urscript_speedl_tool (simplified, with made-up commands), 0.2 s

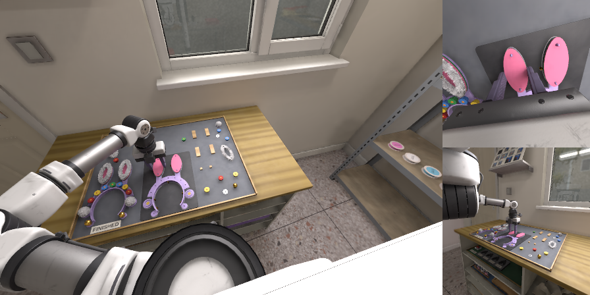R -277 568 390, 0 100 0, 97 0 25, 44. Base. Camera 598, 0 75 66, 100 0 0

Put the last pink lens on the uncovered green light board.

speedl(in_tool([0.000, 0.000, 0.000, 0.00, 0.00, 0.00]), a=5)
rq_move(131)
set_base([0.000, 0.000, 0.00])
